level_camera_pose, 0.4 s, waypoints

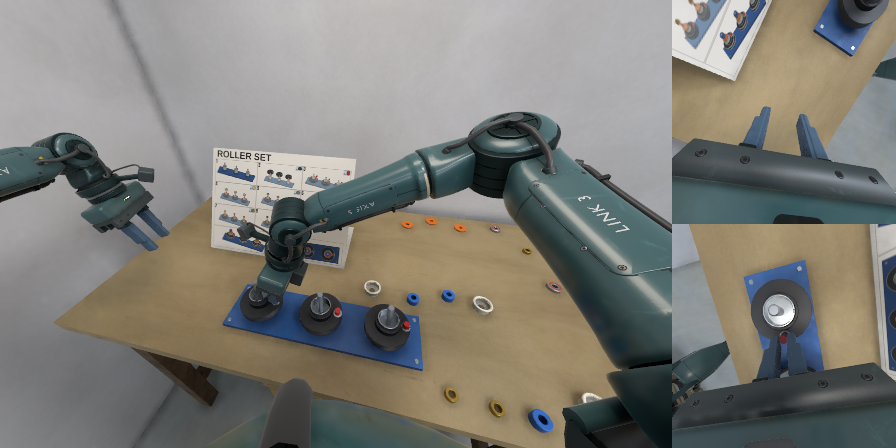R -127 410 284, -28 96 5, 21 1 98, 11. L -416 345 388, 28 96 2, 7 0 -100, 38. Base. Camera 491, 0 61 79, 100 0 0
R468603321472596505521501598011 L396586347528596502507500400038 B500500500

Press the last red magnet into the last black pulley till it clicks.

R468604321472596505521501598000
